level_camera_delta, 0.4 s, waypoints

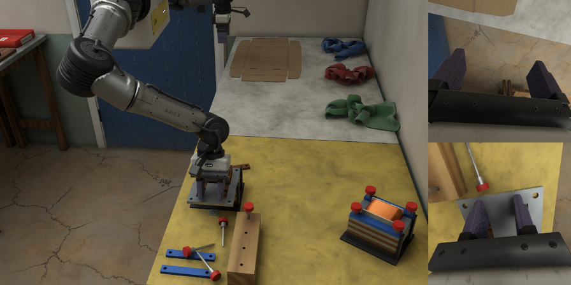R -39 708 865, -4 96 -29, -99 1 16, 39. L 16 614 1815, 0 100 0, -13 0 -99, 94. Base. Camera 793, -2 54 84, 100 4 0

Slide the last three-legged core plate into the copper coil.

R504500517500500501490 L500500500 B501500500
